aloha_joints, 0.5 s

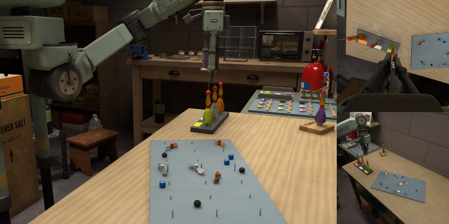R joints -61 112 65 96 64 111 135, 670 62 206, 0 0 -100, 1 -100 0, 7. Torso joints 602. Base. Camera 597 -918 310, -5 97 -25, 100 5 0
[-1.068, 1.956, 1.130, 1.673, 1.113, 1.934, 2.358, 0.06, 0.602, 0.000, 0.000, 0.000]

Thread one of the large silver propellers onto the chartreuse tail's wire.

[-1.084, 1.910, 1.160, 1.739, 1.147, 1.891, 2.339, 0.00, 0.602, 0.000, 0.000, 0.000]
